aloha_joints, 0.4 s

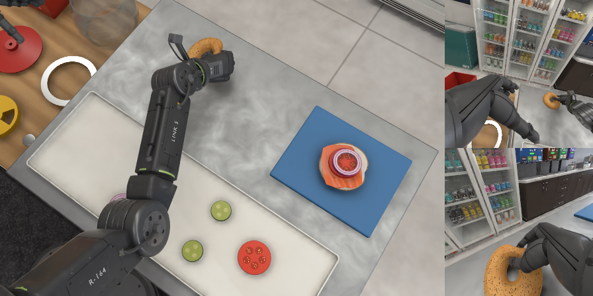R joints 44 11 -31 55 -8 -48 109, 746 -195 911, 61 38 -70, 49 -87 -4, 5, tips 13 26 104, 13 50 105, 6 37 57, -8 34 51, -18 34 46. L joints 55 50 -51 117 52 -57 95, 553 93 1118, 13 -77 -63, -96 -24 10, 81, tips 13 10 103, 18 -89 104, 3 -89 105, -11 -90 102, -24 -88 86. Torso joints 786. Base. Camera 254 -452 1765, 31 16 -94, 42 -91 -1
[0.962, 0.865, -0.891, 2.040, 0.911, -1.001, 1.653, 1.00, 0.013, 0.010, 0.103, 0.018, -0.089, 0.104, 0.003, -0.089, 0.105, -0.011, -0.090, 0.102, -0.024, -0.088, 0.086, 0.768, 0.194, -0.534, 0.953, -0.146, -0.832, 1.898, 0.06, 0.013, 0.026, 0.104, 0.013, 0.050, 0.105, 0.006, 0.037, 0.057, -0.008, 0.034, 0.051, -0.018, 0.034, 0.046, 0.786, 0.000, 0.000, 0.000]

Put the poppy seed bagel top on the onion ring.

[0.960, 0.865, -0.892, 2.040, 0.909, -1.000, 1.653, 1.00, 0.013, 0.010, 0.103, 0.018, -0.089, 0.104, 0.003, -0.089, 0.105, -0.011, -0.090, 0.102, -0.024, -0.088, 0.086, 0.817, 0.293, -0.409, 1.126, 0.250, -1.083, 1.699, 0.04, 0.013, 0.027, 0.104, 0.013, 0.049, 0.105, 0.006, 0.037, 0.059, -0.008, 0.034, 0.052, -0.018, 0.034, 0.047, 0.787, 0.000, 0.000, 0.000]
